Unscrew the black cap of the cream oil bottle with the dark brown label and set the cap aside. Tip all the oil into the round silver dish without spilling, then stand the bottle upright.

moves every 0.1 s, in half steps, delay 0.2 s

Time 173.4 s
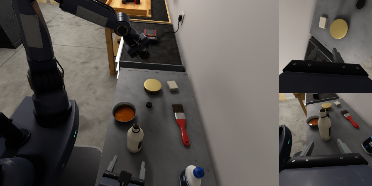C548 R498628289516557581598500480080e434539245 L517613410553582521423557471048e416532384

hold
hold
R498498500
hold
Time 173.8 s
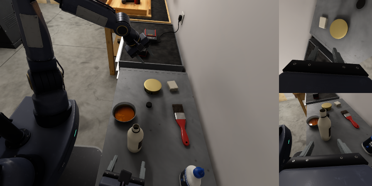C548 R498628289516557581598500481080e434539245 L517613410553582521423557471048e416532384

hold
hold
hold
hold
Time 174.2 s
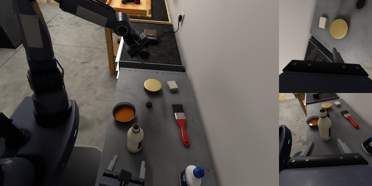C548 R498628289516557581598500481080e434539245 L517613410553582521423557471048e416532384

hold
hold
hold
hold
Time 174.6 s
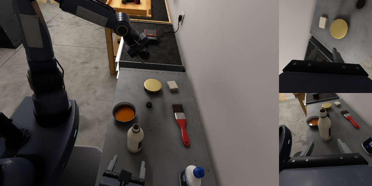C548 R498628289516557581598500480080e434539245 L517613410553582521423557471048e416532384

hold
hold
hold
hold
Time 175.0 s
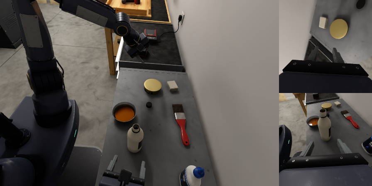C548 R498628289516557581598500480080e434539245 L517613410553582521423557471048e416532384

hold
hold
hold
hold
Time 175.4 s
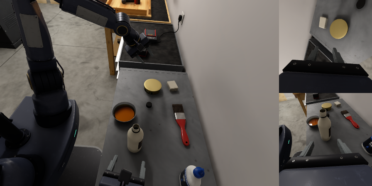C548 R498628289516557581598500480080e434539245 L517613410553582521423557471048e416532384

done
